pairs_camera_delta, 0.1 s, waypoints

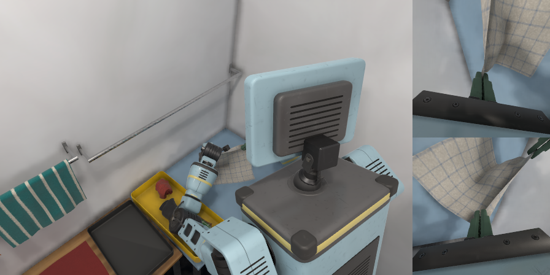R 198 54 1351, -60 37 71, -79 -43 -44, 2. L 0 100 1293, -12 18 98, 13 98 -16, 2. Base. Camera 1099, 2 -72 -70

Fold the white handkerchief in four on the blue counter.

R: position x=-1 y=+2 z=+7 rotation rx=+0.2 ry=-0.1 rz=-0.1 grip=+2 | L: position x=-1 y=+1 z=+3 grip=+1 | base forward=+0 left=+0 turn_left=+0.0
